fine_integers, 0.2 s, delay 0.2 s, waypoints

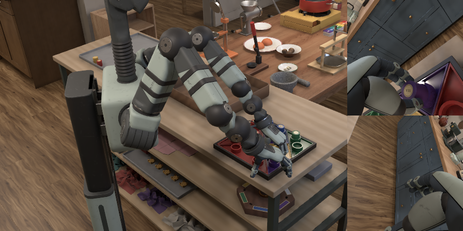R 433 -360 203, 0 0 -100, 100 0 0, 81, tips 13 -10 103, 18 89 104, 3 90 105, -11 90 102. L 533 -105 57, -1 -1 -100, -75 66 1, 23, tips 13 -20 105, 20 -56 105, 5 -56 105, -8 -36 47. Base. Camera 115 -1316 1039, 5 85 -53, 99 -11 -9
43334,-35989,20291,-22189,-22172,-3,8060,1257,-1038,10328,1774,8901,10426,332,8964,10527,-1053,8993,10217,53344,-10487,5672,12820,-28540,-1,2325,1252,-2019,10465,1982,-5620,10487,483,-5587,10529,-835,-3570,4716,0,0,0

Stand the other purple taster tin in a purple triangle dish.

43355,-36001,20252,-22207,-22205,2,8060,1251,-1032,10330,1776,8896,10428,329,8961,10529,-1056,8988,10219,53412,-10481,4658,12872,-28624,127,826,1349,-3518,10052,1876,-4823,10250,536,-4832,10232,-830,-3480,4797,10,-52,-1
